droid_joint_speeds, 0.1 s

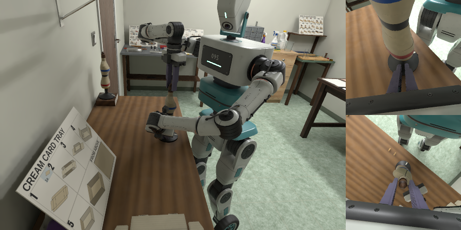R joints 102 29 -77 119 -72 100 -91, 324 -76 293, 0 0 -100, -9 100 0, 35. L joints 65 17 -91 75 -67 70 -89, 357 -49 29, -48 -47 -74, -69 72 0, 11. Torso joints 404. Base. Camera 821 744 667, -47 -74 -48, -86 50 7

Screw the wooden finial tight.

[0.01, 0.00, 0.00, 0.00, 0.00, 0.00, 0.01, 1.00, 0.00, 0.01, 0.00, 0.01, 0.00, 0.00, 0.01, 0.92, 0.000, 0.000, 0.000, 0.00]
